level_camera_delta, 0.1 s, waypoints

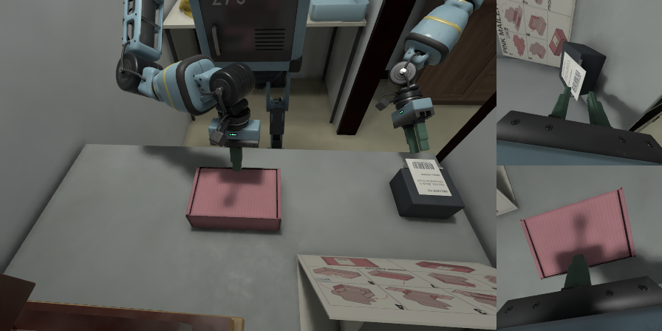R -49 482 362, -3 97 -24, -99 0 11, 0. L 450 516 434, 12 50 -86, 4 86 50, 32. Base. Camera 1390, -3 80 60, 100 4 0

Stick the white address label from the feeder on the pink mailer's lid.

R500501499499500500501 L495509471500500501500 B500500500
